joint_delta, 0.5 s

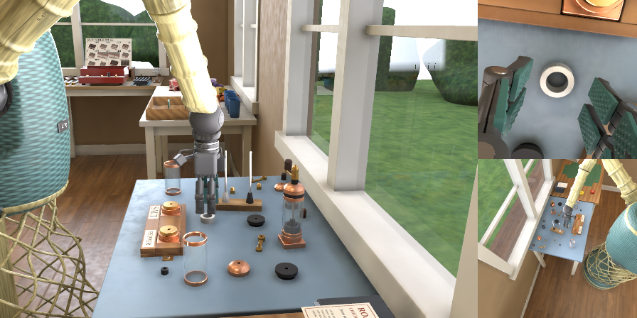R joints 131 13 32 121 -65 -35 75, 592 -52 854, 0 0 -100, 2 100 0, 59. Torso joints 613. Base. Camera 711 -1111 1310, -3 95 -30, 100 4 1

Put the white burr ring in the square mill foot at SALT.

R478485487494474523522500 B500500500
